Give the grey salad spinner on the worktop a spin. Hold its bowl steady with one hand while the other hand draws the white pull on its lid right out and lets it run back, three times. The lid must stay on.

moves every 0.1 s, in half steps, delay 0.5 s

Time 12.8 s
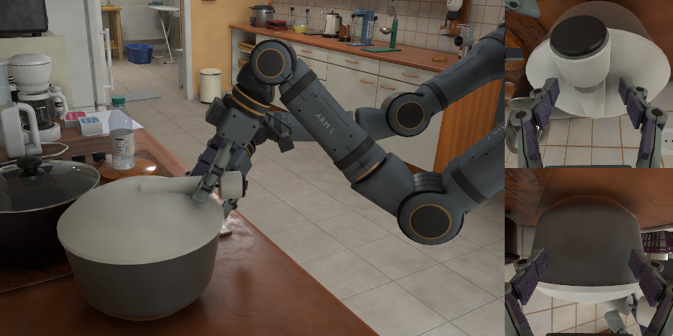C522 R478601455455549425586500449097e585563495 L482576428450587499511506401075e572577412

R484500468 L526500501529496496500
R485500471 L530500501536494495500
R490498475e456414508 L533498505541496493500
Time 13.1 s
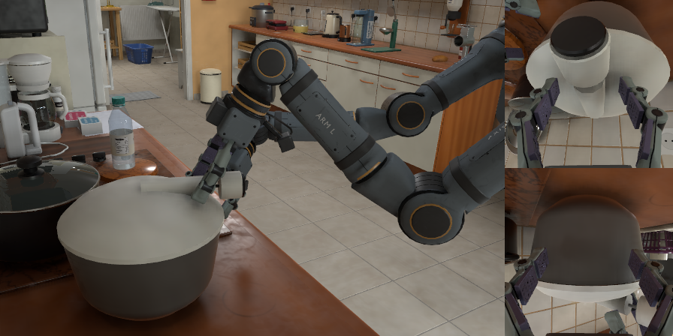C522 R478601455455549425586500449097e585563495 L482576428450587499511506401075e572577412

Re461420508 L532500507541496493500
R502496496 L532502507539498492500
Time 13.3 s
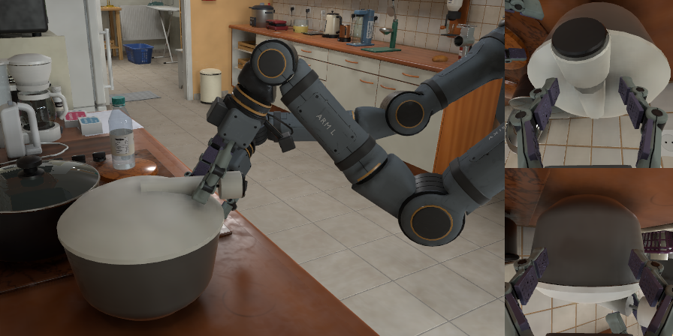C522 R477601454455549425586500449097e584562495 L483576428450587502511508401075e572578411

L530504506537498493500
L529504505532498493500
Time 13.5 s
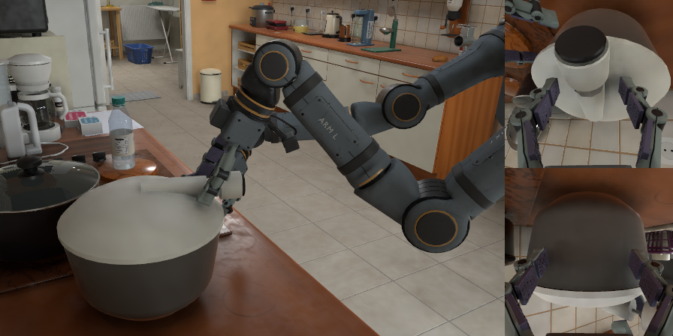C522 R476601451455549425586500449097e581557495 L485576428452587508512516402075e573579407

L523504502522498495500
L514502502
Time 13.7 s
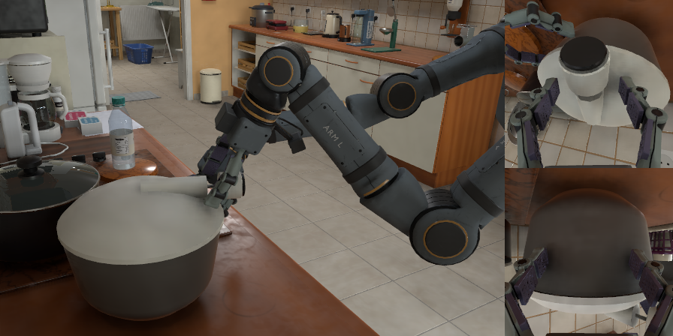C522 R474602448455549425586500449097e578551495 L488576428453586517515527405075e574580400

hold
hold
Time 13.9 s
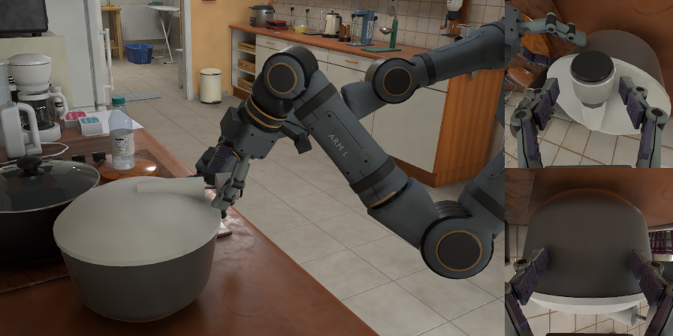C522 R473602448455549425586500449097e575545496 L490576429454585525516536408075e575581393

L502498501500502500460
L502496501500502500460
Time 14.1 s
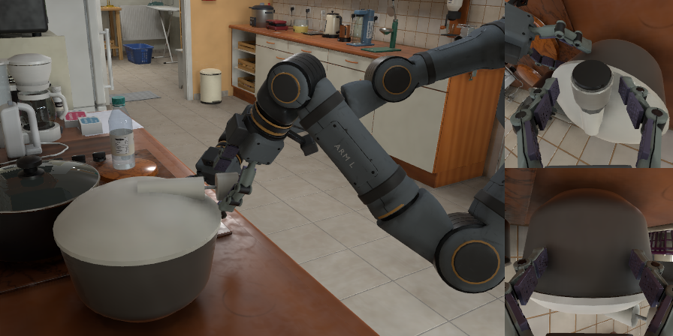C522 R473602448455549425586500449097e575545496 L493577429456582536518547414075e577581386

L502496501500500500460
L504498502500500500460
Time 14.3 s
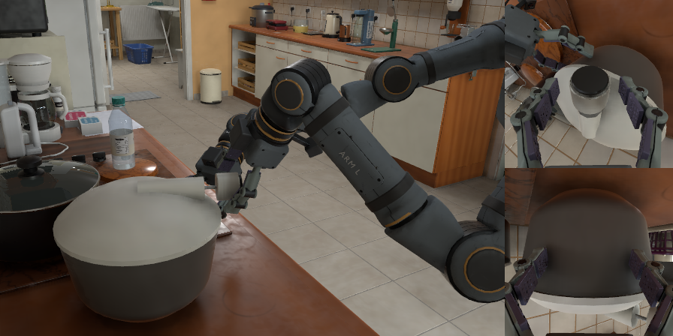C522 R473602448455549425586500449097e575545496 L494577429456581539519551416075e578582383

L504498502500500500460
L504498502500500500460
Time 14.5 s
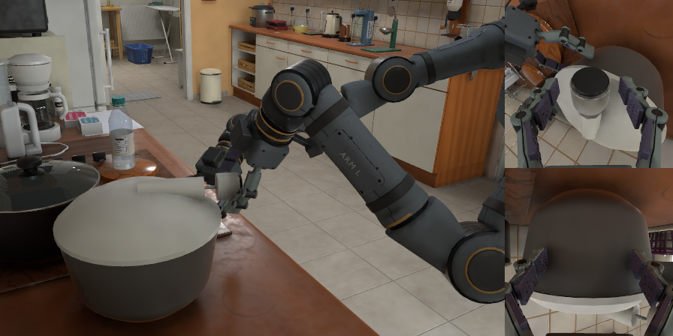C522 R473602448455549425586500449097e575545496 L494578430456581539519551416075e578582383

L502498501500500500490
L502498501500500500490
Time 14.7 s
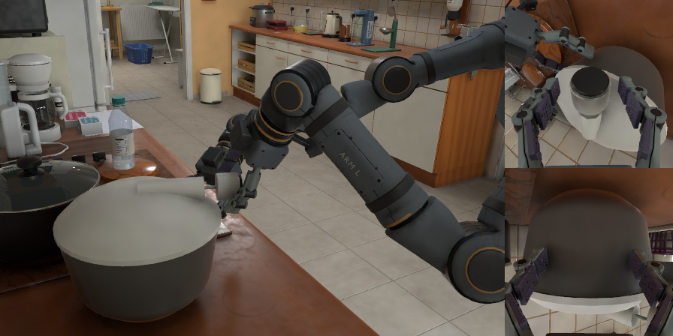C522 R473602448455549425586500449097e575545496 L494578429457581540519551416074e578581382

L504498502500500500490
hold
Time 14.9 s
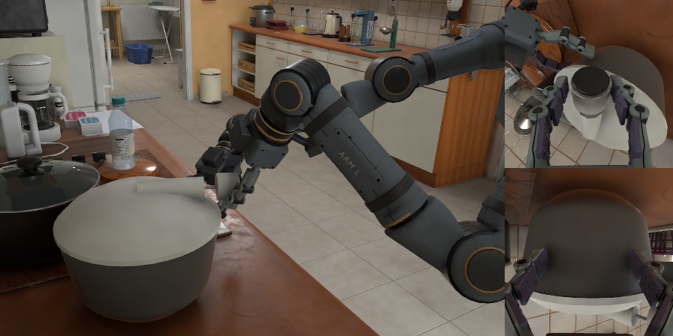C522 R473602448455549425586500449097e575545496 L494577429457581540519551416046e578581382

hold
hold
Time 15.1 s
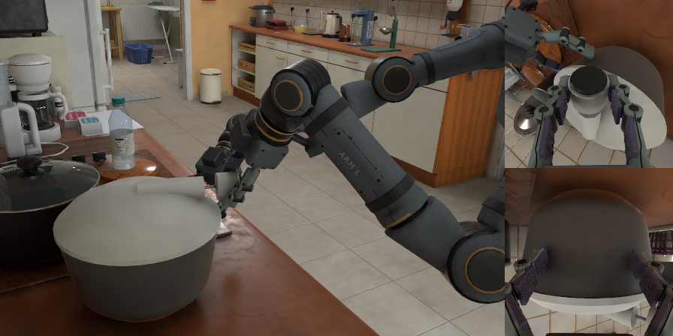C522 R473602448455549425586500449097e575545496 L494577429457581540519551416043e578581382

hold
L526498506
L552498512
L586498519
L608498525
L622498528
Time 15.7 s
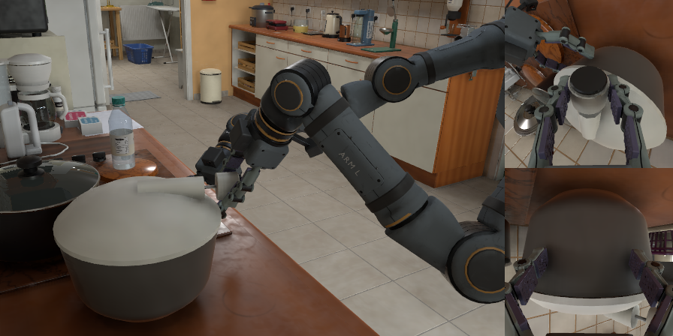C522 R473602448455549425586500449097e575545496 L494577429457581540519551416043e578581382

L621498530
L599498525
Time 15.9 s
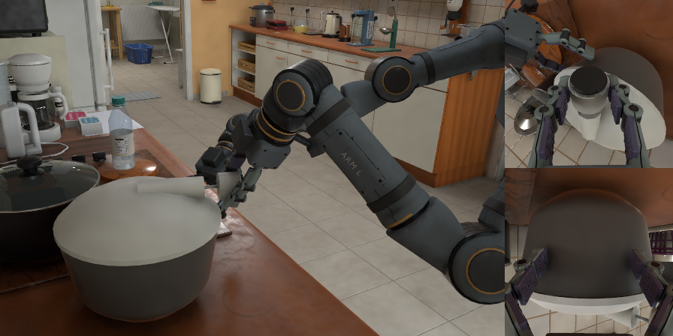C522 R473602448455549425586500449097e575545496 L496577430457581540519551416043e579582382

L570498521
L537498511
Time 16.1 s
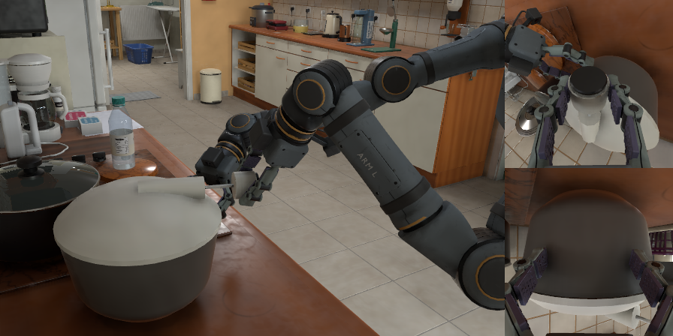C522 R473602448456549425586500449098e575545496 L504578432456581539519551416043e583584383

L513498506
R502494501 L489496499
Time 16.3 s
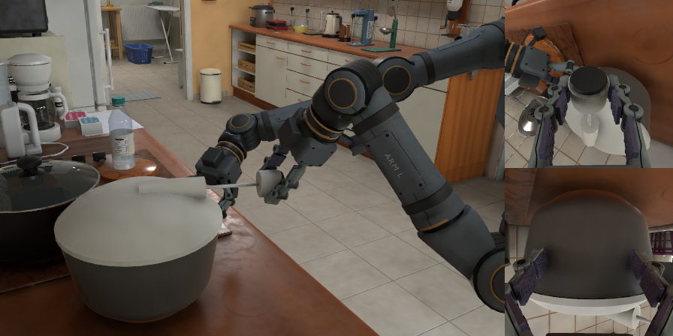C522 R473602448456549425586500449098e575545496 L514578434455581538519551416043e590588386

L465496494
L429498486
